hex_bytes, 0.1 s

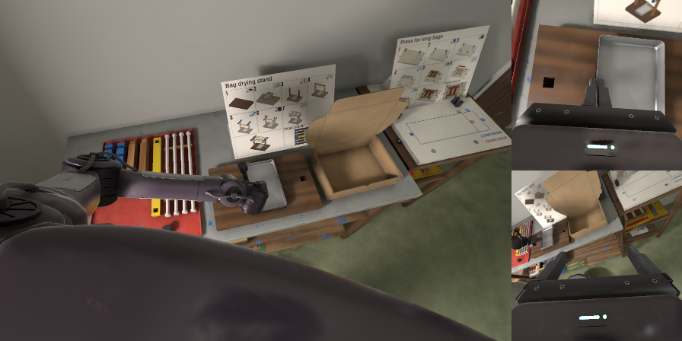R 578 401 33, -21 64 74, 96 26 5, 110. L -34 746 358, -13 82 56, 98 0 22, 2. Base. Head 17 60. Camera 805, 0 87 50, 100 0 0

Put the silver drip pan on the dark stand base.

8008008008008008000007EA7FF820800800800FF3800800800800800
